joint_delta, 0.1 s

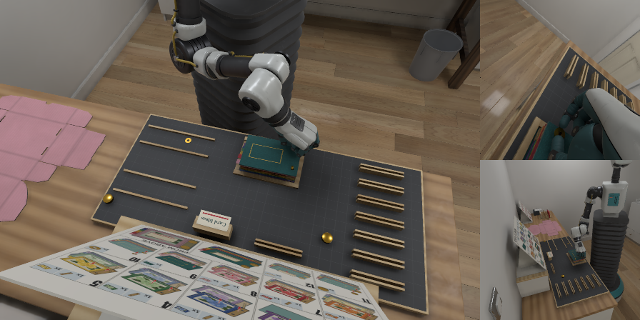R joints -1 12 117 28 -82 -23, 412 -221 66, -1 0 -100, 86 52 -1, 5, tips 18 33 106, 18 61 107, 6 45 64, -10 42 57, -21 41 52. Torso joints 428. Base. Camera 648 -627 725, -40 35 -85, 69 73 -3

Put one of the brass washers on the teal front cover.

R498497492497508494496t500502499i501497499m500500500r500499500l500500500 B500500500
